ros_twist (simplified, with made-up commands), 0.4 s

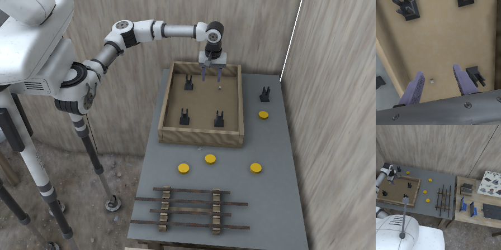R 709 320 159, 0 -1 -100, -100 0 0, 54. Base. Camera 695 -825 1070, -5 68 -73, 100 8 1

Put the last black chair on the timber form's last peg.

twist: {linear: {x: -0.001, y: 0.001, z: 0.001}, angular: {x: 0.01, y: 0.00, z: 0.00}}
gripper: {position: 0.054}
cmd_vel: {linear: {x: 0.146, y: 0.156}, angular: {z: 0.000}}
